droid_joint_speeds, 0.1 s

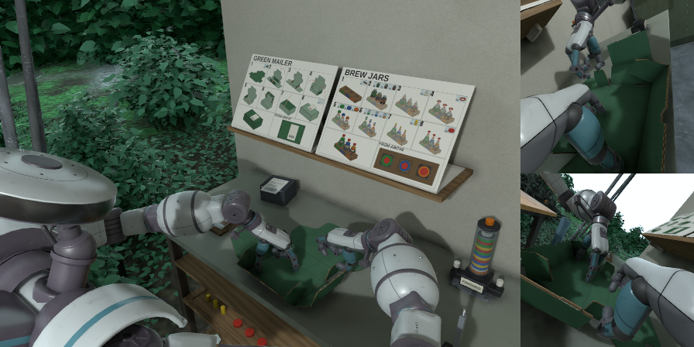R joints 99 47 -73 81 123 -56 -65, 810 -150 62, 5 31 -95, 15 94 32, 20, tips 24 33 130, 25 91 136, 8 54 93. L joints 88 37 -64 104 63 -64 4, 732 12 21, 0 1 -100, -58 82 0, 67, tips 21 1 154, 21 -118 154, 8 -54 91. Torso joints 381. Camera -79 -652 918, 67 58 -46, 63 -77 -7

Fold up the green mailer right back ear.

[-0.22, -0.05, 0.25, -0.04, 0.28, 0.08, -0.25, 0.81, 0.000, -0.015, 0.008, 0.000, 0.000, 0.000, 0.000, 0.000, 0.000, 0.00, 0.00, 0.00, 0.00, 0.00, 0.00, 0.00, 0.43, 0.000, 0.000, 0.000, 0.000, 0.000, 0.000, 0.000, 0.000, 0.000, 0.000]
